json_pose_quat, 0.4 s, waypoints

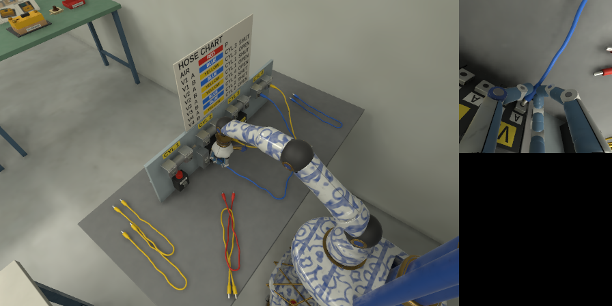R 662 -14 63, 12 0 -99, -11 99 -1, 5, tips 0 -13 145, 6 7 144, -5 9 142. Base. Camera 191 523 1042, 38 -48 -79, -79 -62 0
{"arm": {"position": [0.662, -0.014, 0.063], "rotation": [0.058, -0.055, 0.997, -0.001], "gripper": 0.005, "thumb": [0.000, -0.013, 0.145], "index": [0.006, 0.007, 0.144], "middle": [-0.005, 0.009, 0.142]}, "base": [0.000, 0.000, 0.000]}

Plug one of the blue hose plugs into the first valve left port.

{"arm": {"position": [0.670, -0.012, 0.060], "rotation": [0.059, -0.055, 0.997, -0.001], "gripper": 0.011, "thumb": [-0.001, 0.008, 0.133], "index": [-0.015, -0.009, 0.125], "middle": [0.014, -0.008, 0.124]}}
